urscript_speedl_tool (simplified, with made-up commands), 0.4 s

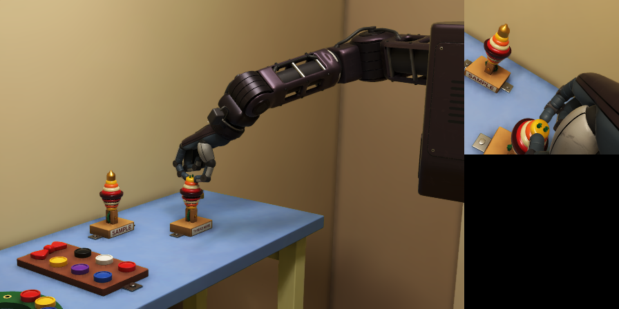R -69 334 1253, -13 98 -14, -77 -1 64, 7, tips 15 25 90, 15 52 90, 6 37 56, -8 35 50, -18 34 45. Camera 424, 0 22 98, 100 -2 0

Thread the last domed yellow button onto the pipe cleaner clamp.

speedl(in_tool([-0.001, -0.002, 0.002, 0.00, 0.00, 0.00]), a=5)
rq_move(240)
set_thumb([0.001, -0.006, 0.002])
set_index([0.001, 0.006, 0.001])
set_middle([0.000, 0.001, -0.002])
set_ring([-0.002, 0.003, -0.006])
set_little([0.000, 0.001, -0.003])
